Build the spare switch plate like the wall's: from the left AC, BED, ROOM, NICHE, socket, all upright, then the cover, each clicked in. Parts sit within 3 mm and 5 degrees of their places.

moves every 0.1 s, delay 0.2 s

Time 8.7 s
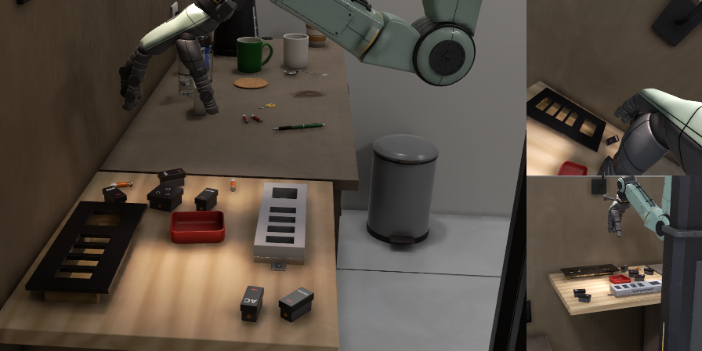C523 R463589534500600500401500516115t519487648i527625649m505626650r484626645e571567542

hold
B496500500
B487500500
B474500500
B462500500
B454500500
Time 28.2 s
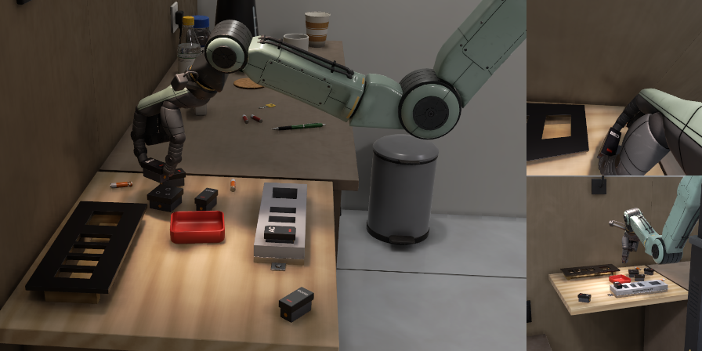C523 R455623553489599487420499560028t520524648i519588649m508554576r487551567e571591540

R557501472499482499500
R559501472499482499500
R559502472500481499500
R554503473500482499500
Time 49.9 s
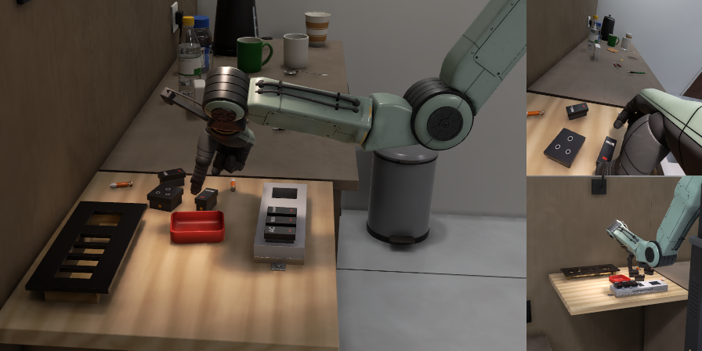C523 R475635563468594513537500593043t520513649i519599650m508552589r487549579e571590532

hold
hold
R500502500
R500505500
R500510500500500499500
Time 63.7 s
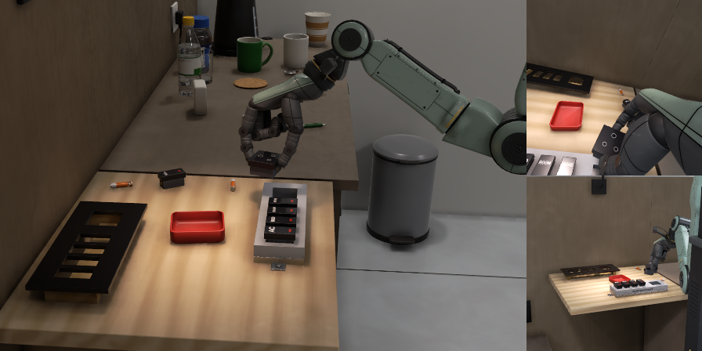C523 R506624564491594468403499526028t520524648i519589650m508553577r487551568e612605543

R510521500499489499500
R504517501500495499500
R501510500
hold
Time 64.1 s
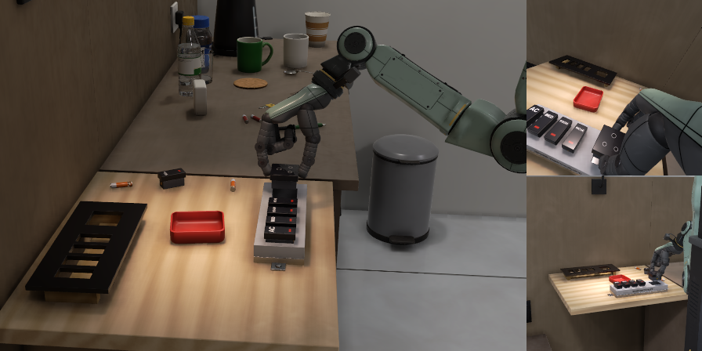C523 R511631564497594466400499507028t520524648i519589650m508553577r487551568e613605544

hold
R500500501499500499500
R499502502496500497500
R499504502493500495500
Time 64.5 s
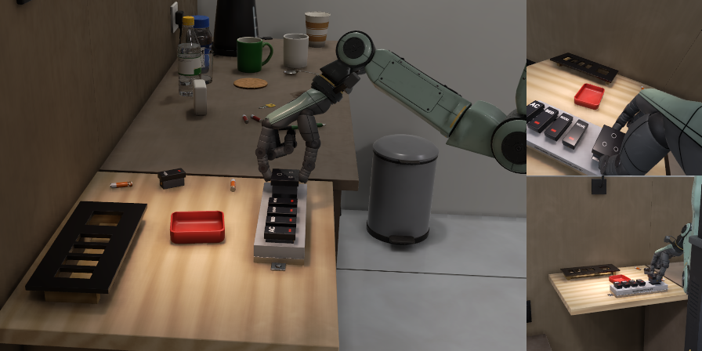C523 R511632564498594466400500506028t520524648i519589650m508553577r487551568e613605543

R499505502
R499505501498499499500
R499502501
R498501502501500501500
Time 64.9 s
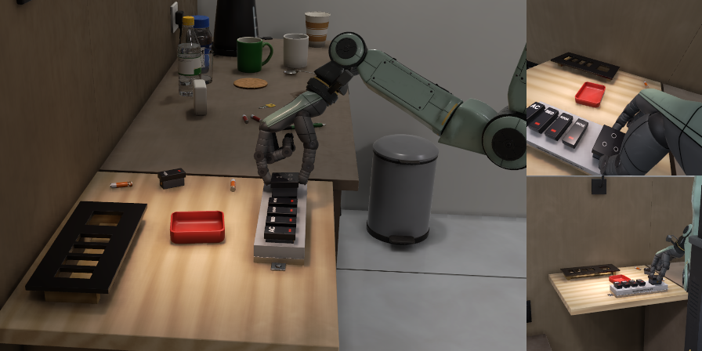C523 R511634564503591459400506506028t520524648i519589650m508553577r487551568e610605546

R499502501503501503500
R501503499505501504500
R502503498505500504500
R502504497
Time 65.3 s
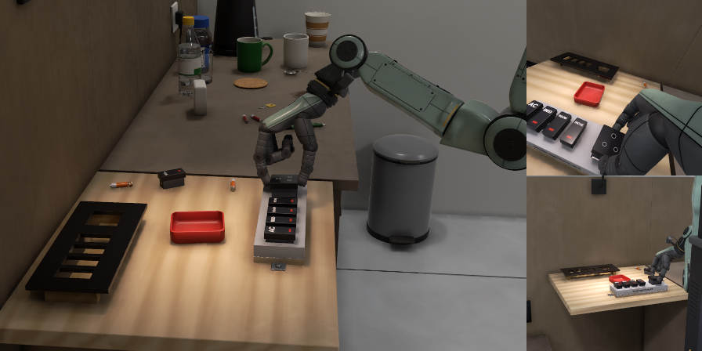C523 R511635565499593463400502506028t520523648i520588650m508553577r487551568e612605545

R501502499501500501500t501525494m500501499r500501499
hold
R501500500
hold
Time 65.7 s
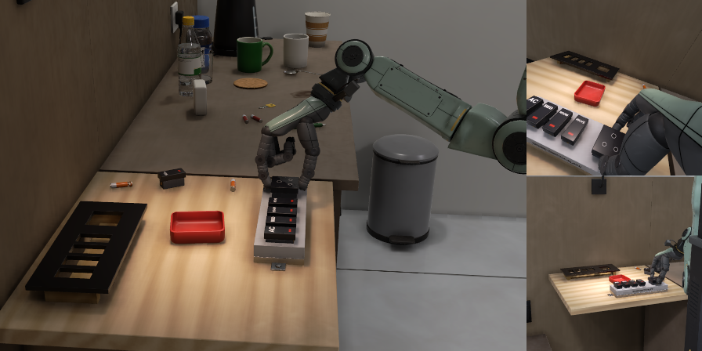C523 R511636564497594465400499506028t520524648i519588650m508554576r487551567e614605543

hold
R500500500
R500501500
R500504500
R500506500t500513498i502487498
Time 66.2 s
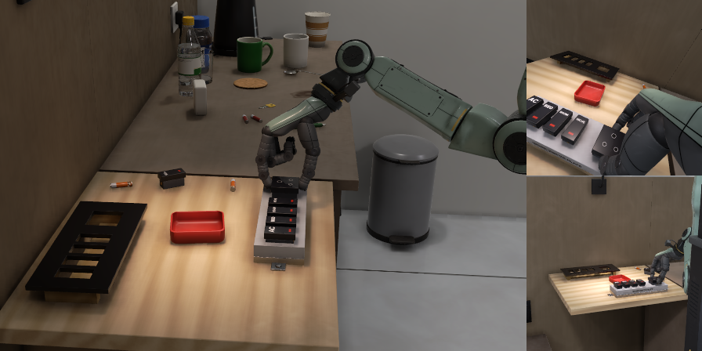C523 R511636564497594465400499506029t520524648i519588650m508554576r487552567e614606543

R500505500t500499500i500499500
R500504500i500501500
hold
R500503499t499499500i500499500
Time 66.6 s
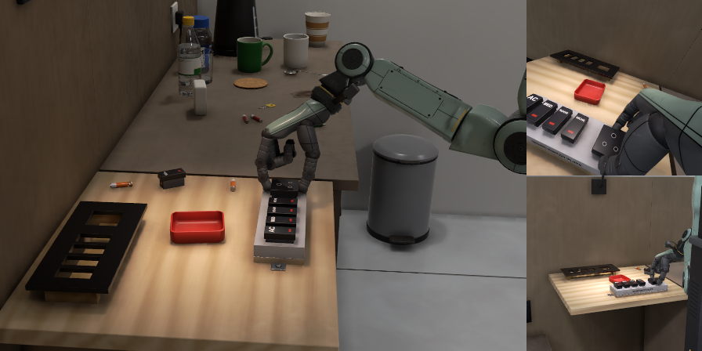C523 R511638564497594465400500506030t520523648i519591650m508554576r487552567e614605543

R501501499t499498500i500501500
Rt499494500i500504500
hold
R500501500t499494501i500503500
Ri500501500
